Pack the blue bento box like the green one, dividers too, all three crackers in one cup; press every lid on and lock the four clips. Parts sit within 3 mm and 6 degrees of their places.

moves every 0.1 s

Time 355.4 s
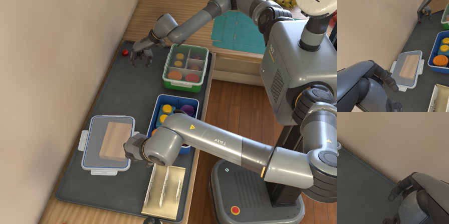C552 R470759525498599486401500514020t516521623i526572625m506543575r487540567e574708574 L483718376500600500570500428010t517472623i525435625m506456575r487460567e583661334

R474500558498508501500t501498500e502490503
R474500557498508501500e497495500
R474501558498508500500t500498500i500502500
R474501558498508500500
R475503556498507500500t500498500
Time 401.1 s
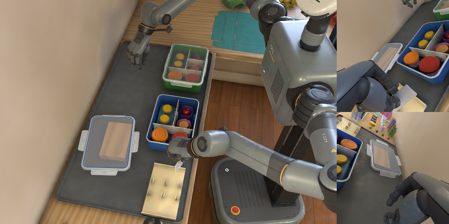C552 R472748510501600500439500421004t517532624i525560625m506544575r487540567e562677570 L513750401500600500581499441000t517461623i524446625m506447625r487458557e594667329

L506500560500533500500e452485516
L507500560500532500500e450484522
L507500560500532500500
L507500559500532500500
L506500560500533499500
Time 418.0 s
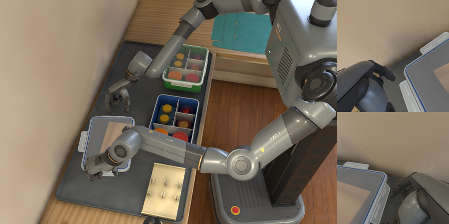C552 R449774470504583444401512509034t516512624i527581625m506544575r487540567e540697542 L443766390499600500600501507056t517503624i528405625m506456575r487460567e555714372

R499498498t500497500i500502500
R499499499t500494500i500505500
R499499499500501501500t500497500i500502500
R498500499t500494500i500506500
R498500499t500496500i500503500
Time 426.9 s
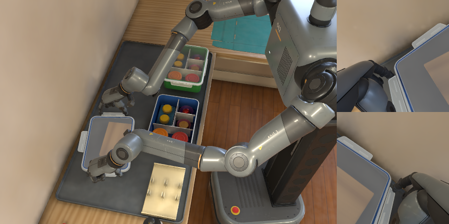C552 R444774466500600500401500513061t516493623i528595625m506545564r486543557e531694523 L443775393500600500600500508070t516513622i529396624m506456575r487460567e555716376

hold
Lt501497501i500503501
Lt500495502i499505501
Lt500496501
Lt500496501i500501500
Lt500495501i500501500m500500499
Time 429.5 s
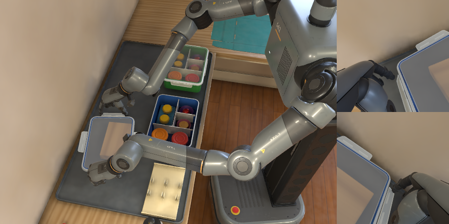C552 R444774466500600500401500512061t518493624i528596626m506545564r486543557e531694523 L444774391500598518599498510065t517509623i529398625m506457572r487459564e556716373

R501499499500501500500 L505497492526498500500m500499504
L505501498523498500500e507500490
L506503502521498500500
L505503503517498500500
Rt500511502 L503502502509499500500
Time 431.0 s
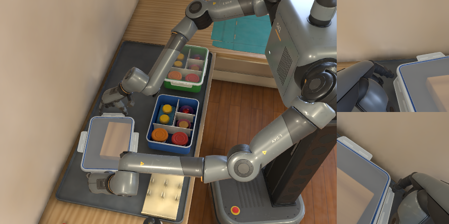C552 R445774466500600500401500513061t517493624i528596626m506545564r486543557e531694523 L443775391501585553600494507071t517513622i529395624m506456575r487460567e555713371

L495501501500502500500
L496502502
L498504502499501500500
Rt499511502 L500504502
L501504503
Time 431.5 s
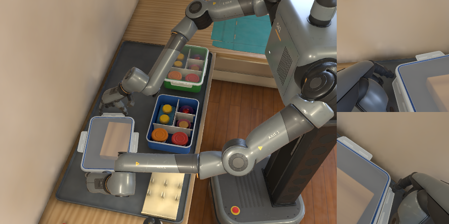C552 R445774466500600500401500513061t516493624i528596626m506545564r486543557e531694523 L442776392502585552600494505071t517513622i529395624m506456575r487460567e551711375

L501505504
L501505503
Rt502511502 L500503502
hold
hold
hold
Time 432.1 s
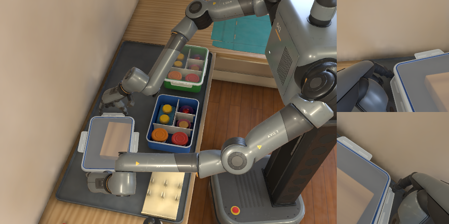C552 R445774466500600500401500513061t516493623i528596626m506545564r486543557e531694523 L442778393502585552600494505071t517513622i529395624m506456575r487460567e551711376

L502500500
L503500500
hold
hold
hold
Lt500495501i499509501
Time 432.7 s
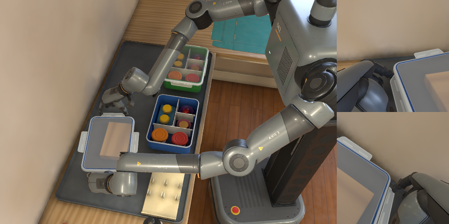C552 R445774466500600500401500513061t516493623i528596626m506545564r486543557e531694523 L443778393502585552600494505071t517513622i529395624m506456575r487460567e552712375

hold
Lt500495502
Lt500496501i500501500
Lt500491502i500505501m500500499r500500499
Lt500487502i499510501m500500497r500500497
Lt501486502i499514502
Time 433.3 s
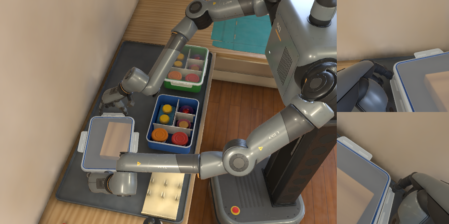C552 R445774466500600500401500513061t516493624i528596626m506545564r486543557e531694523 L443778393502585552600494505061t516507623i528403625m506456574r487460567e552712375

Lm500500497r500500497
Lm500500497r500500497
Lm500500497r500500497
Lm500500497r500500497
hold
Lm500500497r500500497
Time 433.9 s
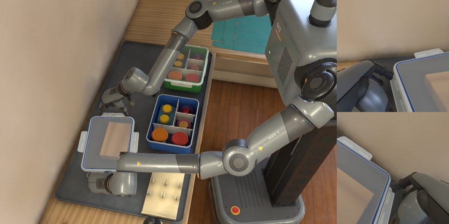C552 R445774466500600500401500513061t516493624i528596626m506545564r486543557e531694523 L443778393502585552600494505059t516506623i528404625m506456568r487460561e552712375

L500499500499500500500
L500499500496500500500m500500497r500499498
L500498500493500501500
L500497501491500501500
L501497501489500501500t502487502m500499499r500499499
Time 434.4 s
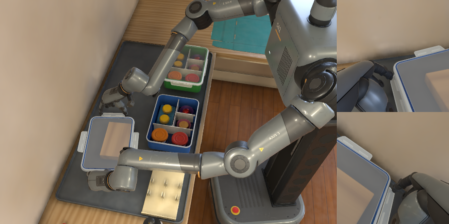C552 R445774466500600500401500513061t516493624i528596626m506545564r486543557e531694523 L443778393502590544600495506059t516506623i528404625m506456564r487459558e553713374

L500496501488500501500
L500496501488500500500
L500497501487500500500r500499499
L500497501487500501500
L500496501487500501500
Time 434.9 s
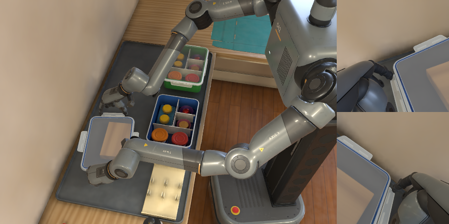C552 R445774466500600500401500513061t516493624i528596626m506545564r486543557e531694523 L442776393501597522600497507060t516506623i528404625m506455564r486458556e554714374

L501497501488500500500
L500497502489500500500
L500498502490500501500
L500497501492500501500
L500498501494500500500
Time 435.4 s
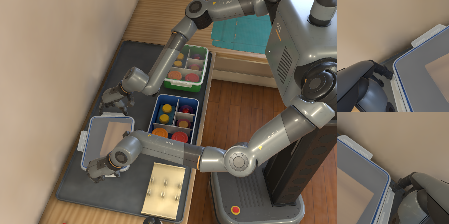C552 R445774466500600500401500513061t516493624i528596626m506545564r486543557e531694523 L443775393501600503600499507060t516506623i528404625m506455564r486457556e554715375

hold
hold
hold
R500492500 L501492500t503488502
R500483500 L501483500
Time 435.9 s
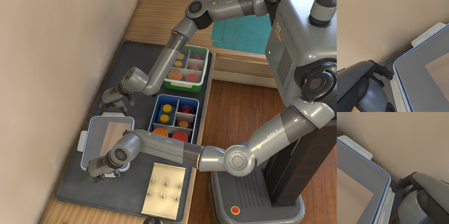C552 R445774466500600500401500513061t516493624i528596626m506545564r486543557e531694524 L443775393501600500600499507060t516506623i528404625m506455564r486457556e554715375

R500476500 L501476500
R501474500 L501474500
R503474501e498483511 L503474501
R507477502 L506476503e503496488
R515483505 L512483505
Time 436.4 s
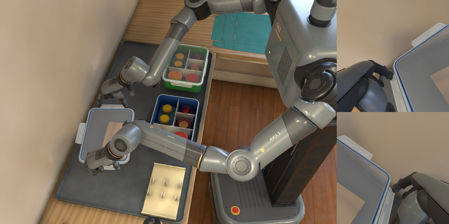C552 R446760467499600500401499513061t516493623i528596626m506545564r486543557e530687529 L444761393501600500600499507060t517506623i528404625m506455564r486457556e555713370

R524489508500501500500 L519490508500502500500
R530495510500502500500 L524495510
R531499510500502499500 L525498510500502500500
R531501510500502499500 L526500510500502500500
R531501510500502499500 L525501510500502500500
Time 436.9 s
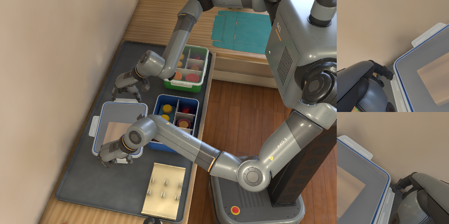C552 R461757472499600500401499516061t516493624i528596626m506545564r486543557e535686541 L456758398501600500600499503060t517506623i528404625m506455564r486457556e563718364

R531501511500502499500e511496520 L525501511500502500500
R531500511500502500500e510494518 L526500511500502500500
R531501510500502500500 L526500511500502500500
R531501510500502499500 L526500510500502500500
R531501510500502499500 L525501511
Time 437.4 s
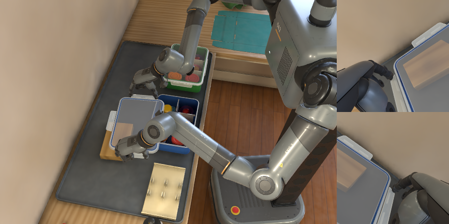C552 R478758477499600499402499520061t516493624i528596626m506545564r486543557e541685552 L470759404500600500600500499060t517506623i528404625m506455564r486457556e573722360

R531501510501502499500 L525501511500502499500
R531501511501502499500 L526501511
R531500510500502500500e512496514 L526501511500502500500
R532501510500502500500 L525501511500502500500
R531501510500502499500 L525500511500502500500e514502494
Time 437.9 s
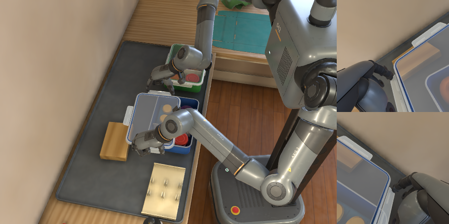C552 R495758483499600500403499524061t516493624i528596626m506545564r486543557e549684559 L484759410501600500600499495060t517506623i528404625m506455564r486457556e582725358

R531501510500502499500 L525500511500502500500
R531501510500502500500 L526501511500502500500
R530501510500502500500 L524501510500502500500
R527502509500502499500 L522501509
R518505506t500511502 L515505506
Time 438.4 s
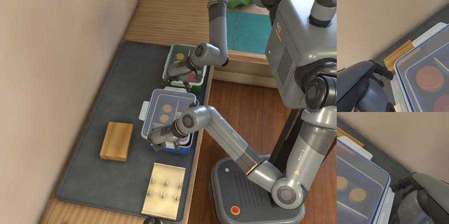C552 R511759488499600500404500528061t517493624i528596626m506545564r486543557e556684566 L497760416500600500600500491060t517506623i528404625m506455564r486457556e590727356

R510508503 L508509504500501500500
R504507501 L503507502
R501503500
hold
hold
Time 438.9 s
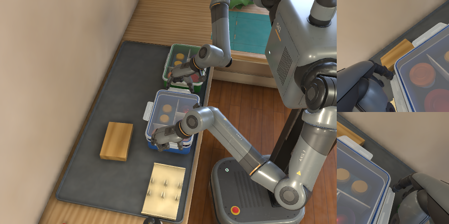C552 R513761489500600500404500529061t516494624i528596626m506545564r486543557e558685566 L500762417501600500600499490060t517506623i528404625m506455564r486457556e592728356

R501504499e498501498 L500505499
R501509498500501500500e496504496 L500510498
R501510498 L500511499
R501508500 L500508500
R500507501 L500507500
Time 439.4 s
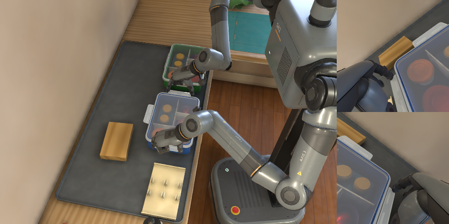C552 R514765489500600500405500530061t516494624i528596626m506545564r486543557e557687565 L500766416501600500600499490060t517506623i528404625m506455564r486457556e593728357

R500507500t501508502i500492501 L500507500t502491502i499510501
Rt500503501i500497501 L500504500t501497501i500503501
Rt500499500i500501500 Lt500501500i500499500
Rt500499500i500501500 L500500499500500500500i500498500
Rt500499500i500501500 Lt500501500i500498500
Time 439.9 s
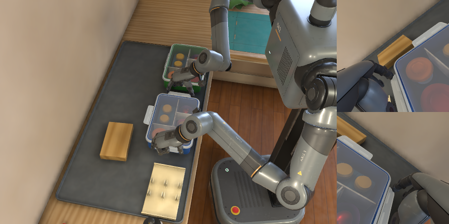C552 R514767489500600500404500530064t516492623i528598626m506545564r486543557e557688565 L500768416501600500600499490063t517509623i528402625m506455564r486457556e593728357

Rt500498500i500502500 Lt500501500i500498500
Rt500495499i500504499m500500502r500499501 L500500500t500504499i500495499m500500502r500501502
Rt501496499i501504499m500499505r500499505 Lt500504499i500494499m500501505r500501505
Ri500504498m500498507r500498506 Lm500502507r500500506
Ri500503499m500499507r500498506 Lm500501507r500501506
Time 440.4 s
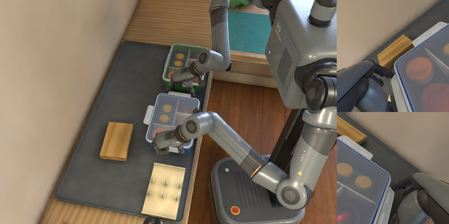C552 R514767489500600500404500530069t516487622i529602625m506543570r487541562e557688565 L500768416501600500600499490070t517513622i529396624m506457570r487458562e593728357

Rm500500506r500499505 Lm500500506r500501505
Lr500501504
Ri500502499
Rr500500501 Lm500500501
Li500498499
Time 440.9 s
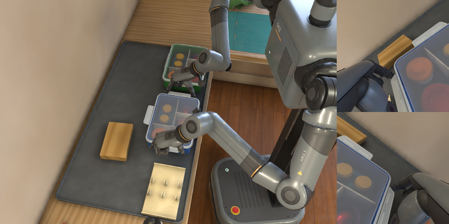C552 R514767489500600500404500530069t516487622i529602625m506544574r487540566e557688565 L500768416501600500600499490070t516514622i529397624m506456575r487459566e593728357

R500500501
R501497504 L498496496
R501492507t500501500i500503499 L497492493t500498501i500498500
R500486502 L500486498
R500482494t500502501i500501500 L503482506501499500500t500497501i500499500
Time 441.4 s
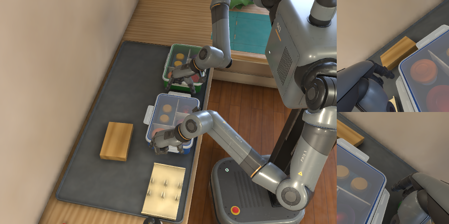C552 R514763490500600500404500530068t517488622i529601625m506544574r487540567e558685566 L499764415500600500600500490068t517512622i529397624m506456575r487459566e593728356

R500486490501501500500t500502501 L504485510t500499501i500502501
R499492489t500504502i500499500 L503492510i500503501m500500499r500500499
R498497491t500505501 L502496508t500498501i500504501m500499500r500500501
R499500493t500505501m500500499r500500499 L502498506i500501500m500500499r500501500
R499500494t500504500i500496500m500500501r500501500e494501495 L502499506r500500499
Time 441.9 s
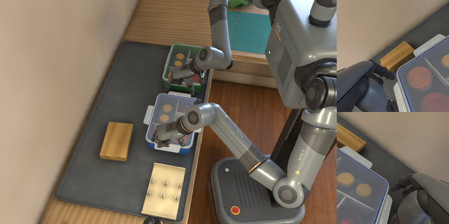C552 R513760485500600501405500530061t517495624i528600625m506544574r487540566e554687563 L501760420501600501600499491064t517509623i528400625m506456574r487460566e591728358

R499500494t500501500i500498500m500500499e494500495 L501499506t500495501i500503500m500500501r500500501
R499501494t500501500m500500501r500500501 L501500506t500494501i500504500m500500501r500500501
R499501494t500505500i500496500 L501500506t500494500i500504500r500500501
R499501495t500505500 L501500505t500496500i500503500
R499502496t500504500i500496500 L501501505t500497500i500504500
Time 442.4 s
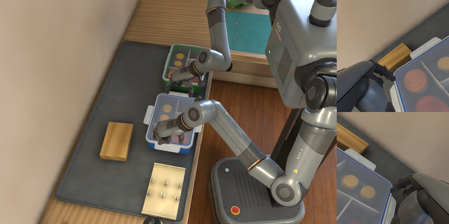C552 R513760482500600501405500530053t517500624i528594625m506544575r487540567e552688561 L501760423501600501600500491054t517502624i528405625m506456575r487460567e590729359

R500506497t500504500i500496500 L501505503t500496500
R500509498i500496500 L501508502i500503500
R500509499t500501500i500499500 L501509501t500497500i500503500
R500507500t500501500m500500499r500500499 L500507500t500501500i500501500m500500499r500500499
Ri500500499 L500504500t500501500
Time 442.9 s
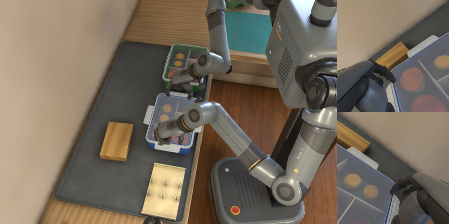C552 R513762481500600500405500530048t516503624i528591625m506544575r487540567e552690560 L501763424500600501600500491048t517498624i528409625m506456574r487460566e591730360

hold
Ri500499500m500500499r500500499 Lm500500499r500500499
Rt501502500i500498500
R501505501500500501500 L500503499500500500500
R501500502496500501500 L499498498504500499500
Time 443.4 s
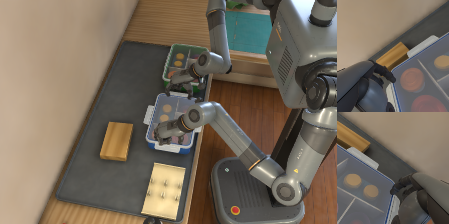C552 R513763481500600499405500530047t517503623i527590624m506544573r487540565e552690560 L501763424501600502600500491048t517498624i528409625m506456573r487460565e591730360

R501494504492501501500t501503500i500498500 L499493497508500498500
R501493507490501502500t500503500 L499492494510500498500t499500500
R503496509490500503500i500498500 L499496490511499498500e509495489
R503500511490500503500i500496500m500500501r500500501 L498500488510499498500t500497500i500503500m500500502r500500501
R503501512490501502500t500504500i500493500 L497501487510499498500t500491500i499509500
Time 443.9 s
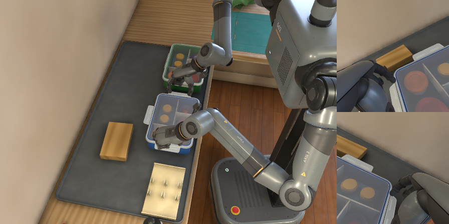C552 R514761485496598481405503531042t517506623i527586624m506544574r487540566e561685568 L501761420505598520600497492046t517497624i527411625m506456574r487460566e595728356

R502502512490501502500t500504500i500494500 L497502487510499498500t500490500i499510500m500500501
R502503512490500502500t500504500m500500501 L498503488509499498500t500501500i500499500
R502508509494500501500t500503500 L499508492505500499500t500501500i500499500m500500499r500500499
R501512505t500499500 L499512496502500500500t500499500i500503500m500501500r500500501
R500512502t500499500i500498500m500500499e498504498 L499512498t500499500i499503500m500500501
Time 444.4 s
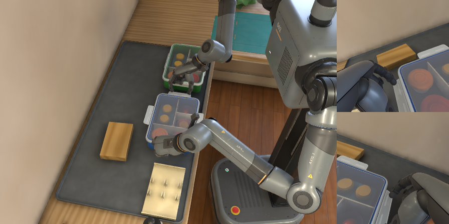C552 R514765489494595470405504531036t517510623i527581624m506544575r487540566e569681573 L500765416506595531600496492037t517491624i527418625m506457575r487460566e599727354

R500511501t500501500i500499500m500501500 L499511498t500498500i500504500r500500501
R500509500t500501500i500499500m500500499 L500509499t500498500
R500508500t500501500i500499500r500500499 L501508500
R500507499t500501500 L501506501m500500499
R500508498m500500499 L501508502t500502500
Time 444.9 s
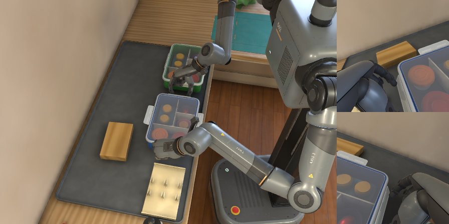C552 R514768490494595470405504532034t516511623i527579624m506544574r487540566e568683573 L500768415505595531600497493035t516490624i527420625m506456575r487460567e600728355

R500507497 L501508503t500501500i500502500r500500499
R499507495t500502500i500501500m500500501r500500501 L501508504m500500499
R499504495i500501501 L501505505m500500499r500500498
L501503505m500500499
Lm500500499
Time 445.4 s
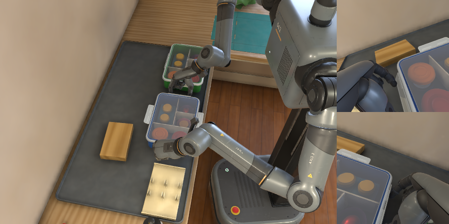C552 R514770488494595470405504532033t516512623i527580625m506544575r487540566e568685572 L500770416506595531600496493035t516491624i526421625m506456574r487460565e600729355

Rt501501500
R500500500i500501500 L500500500500500500500
hold
Rt502501501
Ri500501500
hold
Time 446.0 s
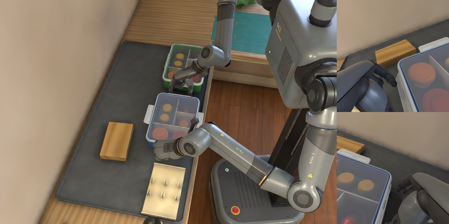C552 R514770489494595470405504532033t517513624i527580625m506544575r487540566e568685572 L500770416506595530600496493035t516491624i526421625m506456573r487460565e600728355

Rt501500500 L500501502
R498501499 L500502503
R498501498 L500503504
hold
R498500497 L501502504
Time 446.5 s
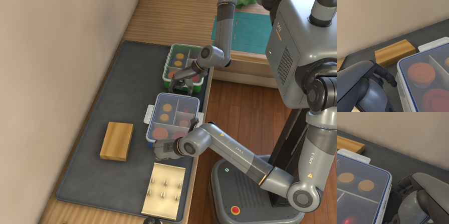C552 R514770488494595470405504532033t517512624i527580625m506544575r487540566e568685572 L500770416506595530600496493035t516491624i526421625m506456573r487460565e600729356

R498500496 L501502505
L501502506500501499500
R499500496t502501500 L501501505
R499500496 L500499503t501499500
R499500496 L501500504
